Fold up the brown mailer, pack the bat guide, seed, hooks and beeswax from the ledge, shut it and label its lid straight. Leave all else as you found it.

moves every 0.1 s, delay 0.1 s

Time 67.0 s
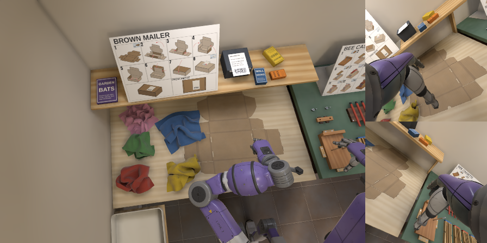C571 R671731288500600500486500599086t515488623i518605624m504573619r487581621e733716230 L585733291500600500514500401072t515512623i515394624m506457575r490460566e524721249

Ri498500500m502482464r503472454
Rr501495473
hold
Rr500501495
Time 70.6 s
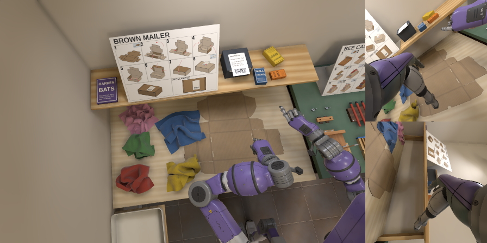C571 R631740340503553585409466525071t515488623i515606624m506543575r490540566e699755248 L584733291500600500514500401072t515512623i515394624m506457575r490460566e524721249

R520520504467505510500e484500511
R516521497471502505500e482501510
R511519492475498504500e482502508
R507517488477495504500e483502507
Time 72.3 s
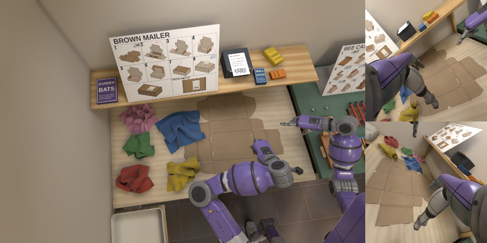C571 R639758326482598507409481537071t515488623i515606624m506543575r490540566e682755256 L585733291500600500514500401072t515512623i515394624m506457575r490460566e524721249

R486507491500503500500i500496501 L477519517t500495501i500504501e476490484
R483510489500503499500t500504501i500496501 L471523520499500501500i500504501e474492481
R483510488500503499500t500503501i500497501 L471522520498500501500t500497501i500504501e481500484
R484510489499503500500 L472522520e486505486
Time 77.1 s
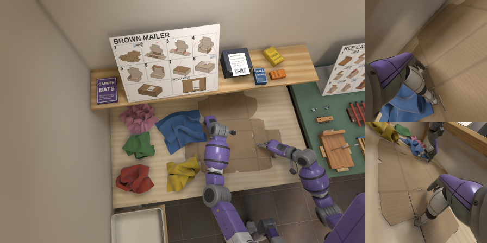C571 R618798306488599509422485560062t517494624i516600626m506543575r490540566e675778227 L542798338488598486513488402062t515506625i515401626m506457575r490460566e540747247

R529502503t497500500 L525501496
R528502500 L524501494
R525502498t496498500 L522501493
R516502498 L513501495i501501500
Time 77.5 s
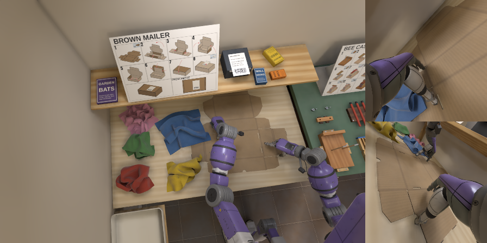C571 R628798308488599509422485560060t517497625i516600626m506543575r490540566e682776226 L550798337488598487513488402063t515506625i514400625m506457575r490460566e543750246

Rt497497499
hold
Li501502501
Rt499498499 L500501500
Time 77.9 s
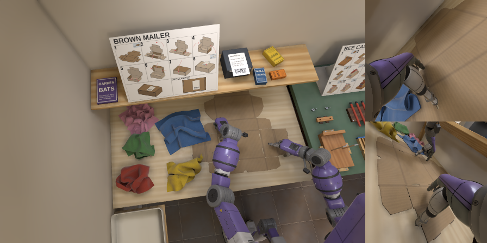C571 R633798307487599509422484560061t514495625i516600626m506543575r490540566e685776225 L555798335488598487513488402063t515506625i514399625m506457575r490460566e544751245

R501500500 L500500500i501503501
R501495500 L500494500
R501488502501500499500t500499500 L499488498500502499500
R503484508501503495500t501501500 L495484488502508498500
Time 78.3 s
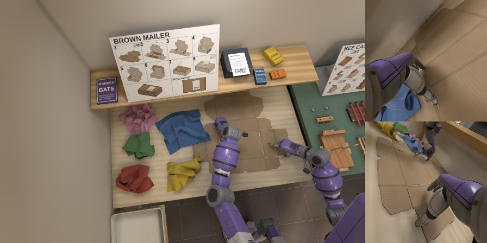C571 R634798307488599509422485560063t513494624i516600626m506543575r490540566e685776225 L555798335488598486513488402063t515506625i515400625m506457575r490460566e544751245

R504486514501506491500 L492487477504514496500i500499500
R505490517501508489500t501501500 L490491472505517495500
R505494518501508489500 L489494470505518495500
R505497520501508489500 L489496469505518495500
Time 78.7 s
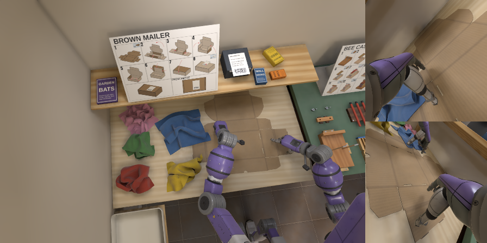C571 R636792312499599511425492566062t514494624i516600626m506543575r490540566e684774231 L552792328490599494496493400062t515506625i515401626m506457575r490460566e533755236

R505499520501508489500 L489498469505518495500
R505500520501508489500 L488500468505518494500
R504501519501507489500 L488500468505517494500
R504502519501507489500 L488500468505517495500
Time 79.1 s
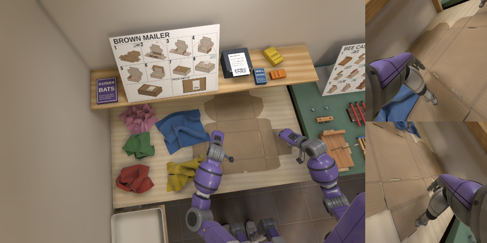C571 R638791321516598511433503574062t514494624i516600626m506543575r490540566e680771239 L548791314497600503469502405062t515506625i515401626m506457575r490460566e520758221

R504503518501508489500 L488502468505518495500
R503507517502508489500 L488506469505518494500
R502510515502507490500 L489509472504516495500
R500513509501504494500 L493513483502510497500
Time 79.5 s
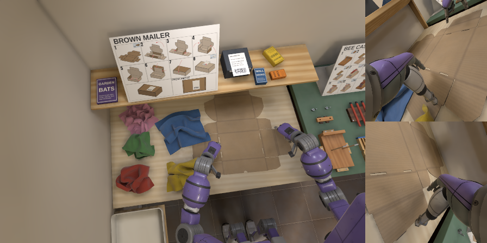C571 R641793328533594510443512581062t514494624i516600626m506543575r490540566e675768245 L544792301506599511447512416062t515506625i515401626m506457575r490460566e510756206

R499514502 L498514496
R500514499 L501513501
R499510498 L502509502
R496505495 L504505504
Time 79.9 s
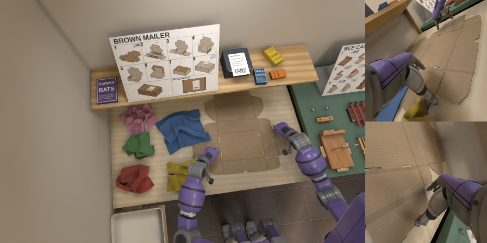C571 R641798331538592509447514584062t514494624i515600626m506543575r490540566e673768245 L542797297509599512440515422062t515506625i515401626m506457575r490460566e509756201

R496504493i501499500 L506502506
R501503496 L509501504t500498500
R508503500 L513501502t500497500
R516503503i502496501 L518501500501500500500
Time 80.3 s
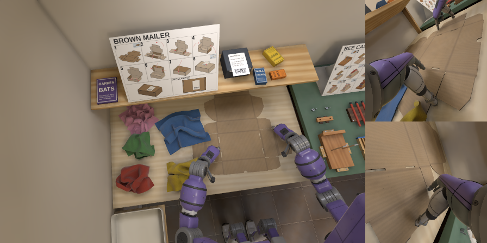C571 R640799329538592510447513584063t514494624i513602625m506543575r490540566e673769244 L544798299509599512440515421064t515508624i515401626m506457575r490460566e511757203

R522503504i502495501 L523501499t501496500
R525503503i501494501 L526501498
R525503501 L526501497t502496501
R522503498i501494501 L523501495t503496501
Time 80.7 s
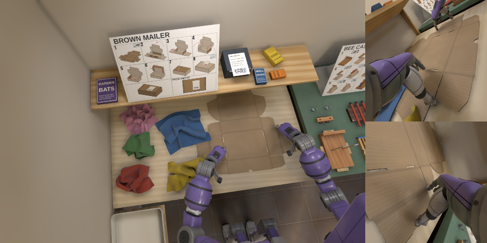C571 R647799331538592511446512584063t514494624i515601624m506543575r490540566e678768244 L553798298509599512440515422063t513507623i515401626m506457575r490460566e513759204

R518503495i501494502 L518501493
R511503496 L511501495
Lt504497501
hold
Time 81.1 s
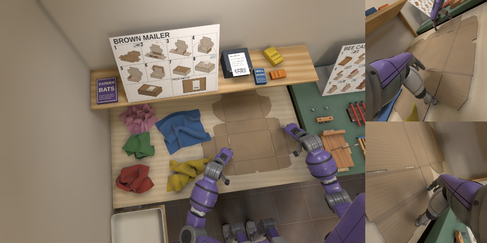C571 R654799330538592511446512584062t514494624i515600625m506543575r490540566e682768242 L561798296509599512440515422062t513506624i515401626m506457575r490460566e515762204

hold
R502497499 L501495500t502497501i499503500
R501491498 L499488500500499499500t501498501i499508500
R499491497500500501500 L492484497499494500500i500511495
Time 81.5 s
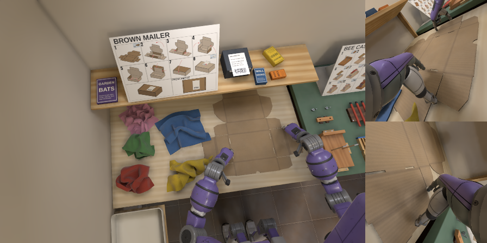C571 R655798329538592510447513584060t514494624i516596626m506543575r490540566e682768242 L561797296509599512440515422059t516504625i515403626m506457575r490460566e515761204

R497495496501500502500i499503499 L484486494498489501500t499501499i500510492
R496499494501500503500i499504499 L478492493498487501500t500502500i501510486
R496500494502500503500 L475497493497487501500t500501500i501509488
R496500495502500503500 L474499493497487501500t500494501i500502502m500500499
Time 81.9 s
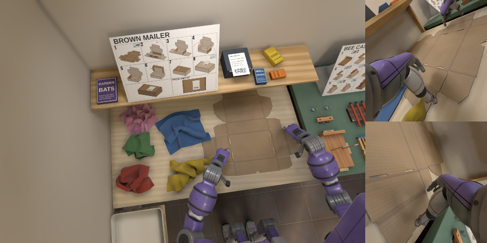C571 R653796327535593511446510584061t515494624i515598626m506543575r490540566e683769241 L554792294506599511453513413052t515505625i515419615m506457575r490460566e512759201

R496500495502500503500 L474500493497486501500t500499500i499498501
R496501494501500503500 L474501493497486501500t500495500i501502495
R496501495502500503500 L474500493497487501500t500494497i500502492
R496502496502500503500 L473500493497487501500t500491494i501502494m500500501
